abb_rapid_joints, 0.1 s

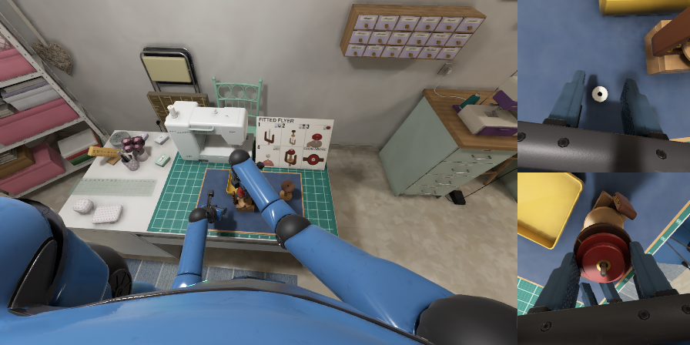R joints -38 36 55 0 -91 -98, 519 132 201, 0 0 -100, -69 -72 0, 57. L joints 12 -11 90 15 -49 151, 463 249 77, 53 -9 -84, -17 -98 0, 42. Torso joints 788. Base. Camera 101 9 977, 56 7 -83, 13 -99 0
T_ROB_R: MoveAbsJ [-38.3,35.8,55.2,0.0,-91.2,-97.7], vmax, fine, tool0;
T_ROB_R: g_MoveTo 57.0;
T_ROB_L: MoveAbsJ [11.5,-11.2,89.7,15.2,-48.6,151.3], vmax, fine, tool0;
T_ROB_L: g_MoveTo 42.0;
Set_torso [788.5];
Set_base [0.0,0.0,0.0];

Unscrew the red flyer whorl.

T_ROB_R: MoveAbsJ [-38.4,35.8,55.3,-0.1,-91.2,-125.0], vmax, fine, tool0;
T_ROB_R: g_MoveTo 47.0;
